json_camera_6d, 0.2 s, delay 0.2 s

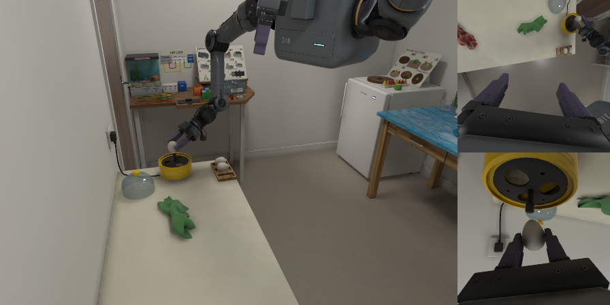R -248 -34 1417, -71 68 -21, 66 51 -56, 42. L 82 -290 832, -15 79 60, 9 -59 80, 94. Base. Camera 760, -1 -89 -45
{"right": {"position": [-0.248, -0.034, 1.417], "rotation": [0.270, 0.531, 0.803, 0.655, 0.510, -0.557], "gripper": 0.042}, "left": {"position": [0.082, -0.290, 0.832], "rotation": [-0.985, -0.170, -0.018, 0.087, -0.590, 0.803], "gripper": 0.094}, "base": [0.000, 0.000, 0.000]}

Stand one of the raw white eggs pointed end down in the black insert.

{"right": {"position": [-0.277, -0.023, 1.428], "rotation": [0.395, 0.685, 0.613, 0.490, 0.407, -0.771], "gripper": 0.040}, "left": {"position": [0.082, -0.290, 0.832], "rotation": [-0.985, -0.170, -0.018, 0.087, -0.590, 0.803], "gripper": 0.094}, "base": [0.000, 0.000, 0.000]}
